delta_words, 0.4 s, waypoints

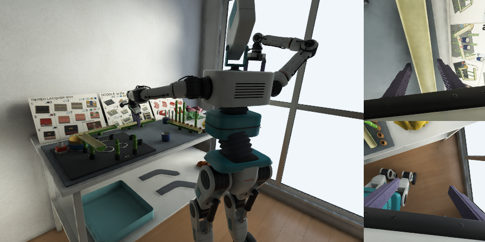R 498 61 1323, 0 100 0, 94 0 34, 128. L -341 436 1397, 1 92 39, -61 -31 73, 66. Base. Camera 1285, 1 28 96, 100 -3 0

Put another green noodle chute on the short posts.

R right 0 L right 1 near 1 close 40
